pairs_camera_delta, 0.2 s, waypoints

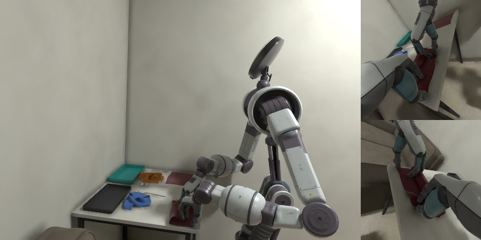R 54 491 1411, -8 99 12, -79 1 -62, 8, tips 22 46 152, 30 73 154, 6 75 154. L 45 511 1252, -11 97 21, 55 24 -80, 42, tips 21 -27 153, 30 -90 155, 6 -90 154. Base. Camera 704, 6 -99 -14

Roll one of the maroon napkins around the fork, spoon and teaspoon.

R: position x=+0 y=+2 z=+1 grip=+3 thumb thumb_x=+0 thumb_y=-3 thumb_z=+1 index index_x=+0 index_y=+0 index_z=+0 middle middle_x=+0 middle_y=+0 middle_z=-1 | L: position x=-2 y=+5 z=+2 rotation rx=+0.4 ry=+0.0 rz=+0.3 grip=-3 thumb thumb_x=+0 thumb_y=-1 thumb_z=+0 index index_x=+0 index_y=+2 index_z=+0 middle middle_x=+0 middle_y=+1 middle_z=+0 | base forward=+0 left=+0 turn_left=+0.0
